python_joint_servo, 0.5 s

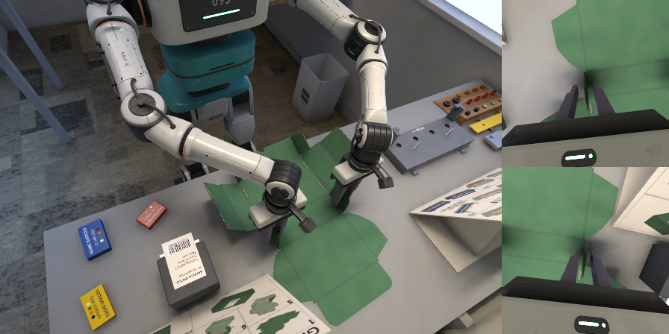R joints 77 8 -87 50 -104 80 43, 604 -80 40, 7 0 -100, 0 -100 0, 26. L joints 78 20 -89 58 -101 78 38, 604 163 39, 7 0 -100, 0 -100 0, 36. Torso joints 386. Base. Camera 777 -290 749, -46 31 -83, 49 87 6
right.servo_j([1.342, 0.140, -1.519, 0.872, -1.810, 1.388, 0.748])
right.gripper.move(0.026)
left.servo_j([1.353, 0.353, -1.549, 1.007, -1.758, 1.362, 0.669])
left.gripper.move(0.036)
torso.move(0.386)
base.move(0.000, 0.000, 0.000)

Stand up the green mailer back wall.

right.servo_j([1.342, 0.126, -1.520, 0.862, -1.811, 1.389, 0.752])
right.gripper.move(0.000)
left.servo_j([1.360, 0.171, -1.528, 0.623, -1.550, 1.722, 0.455])
left.gripper.move(0.033)
